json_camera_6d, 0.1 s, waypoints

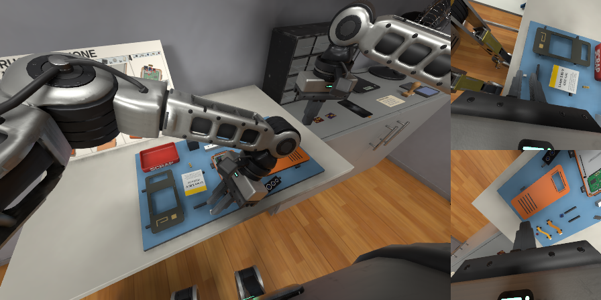R 223 -82 442, 0 68 74, -100 2 -1, 0. L -24 127 376, -57 72 38, -43 -66 61, 16. Base. Head -15 47. Camera 410, 0 -68 -74
{"right": {"position": [0.223, -0.082, 0.442], "rotation": [0.018, 0.737, -0.675, -1.000, 0.015, -0.010], "gripper": 0.000}, "left": {"position": [-0.024, 0.127, 0.376], "rotation": [-0.698, -0.187, -0.691, -0.428, -0.665, 0.612], "gripper": 0.016}, "base": [0.000, 0.000, 0.000], "head": [-0.260, 0.828]}

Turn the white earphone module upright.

{"right": {"position": [0.223, -0.082, 0.441], "rotation": [0.018, 0.738, -0.675, -1.000, 0.015, -0.010], "gripper": 0.000}, "left": {"position": [-0.028, 0.124, 0.371], "rotation": [-0.774, -0.081, -0.628, -0.428, -0.664, 0.613], "gripper": 0.016}, "base": [0.000, 0.000, 0.000], "head": [-0.262, 0.828]}
